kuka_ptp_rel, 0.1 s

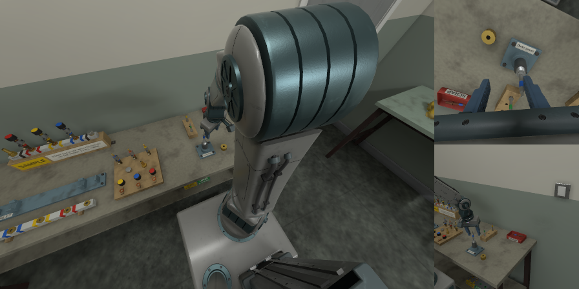R joints 60 -4 51 136 10 33 -43, 413 -37 161, 24 1 -97, -44 89 -10, 52. Torso joints 511. Camera -8 119 663, 55 -24 -80, -40 -92 0

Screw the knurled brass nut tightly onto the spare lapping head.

PTP_REL {A1 -0.18, A2 2.91, A3 -0.61, A4 -0.87, A5 -4.25, A6 0.89, A7 -6.53}
